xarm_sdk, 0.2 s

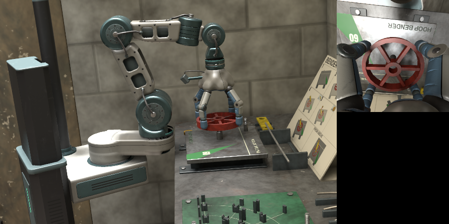R 368 -192 123, 0 0 -100, 91 41 0, 133, tips 0 -75 157, 76 0 158, 0 77 158, -76 0 158. Base. Camera -379 -1489 572, 39 88 -27, 90 -43 -9
arm.set_servo_cartesian([368.2, -192.1, 123.0, -180.0, -0.1, 114.2])
arm.set_gripper_position(704)
arm.move_thumb(0.0, -75.1, 157.3)
arm.move_index(76.0, 0.0, 158.2)
arm.move_middle(0.0, 76.8, 158.0)
arm.move_ring(-76.1, 0.0, 158.2)
base.move(0.0, 0.0, 0.0)

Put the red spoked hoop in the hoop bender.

arm.set_servo_cartesian([367.4, -191.7, 120.0, -180.1, 0.0, 114.2])
arm.set_gripper_position(625)
arm.move_thumb(0.0, -41.1, 156.3)
arm.move_index(26.0, 0.0, 153.2)
arm.move_middle(0.0, 25.8, 153.0)
arm.move_ring(-26.1, 0.0, 153.2)
base.move(0.1, 0.0, 0.0)
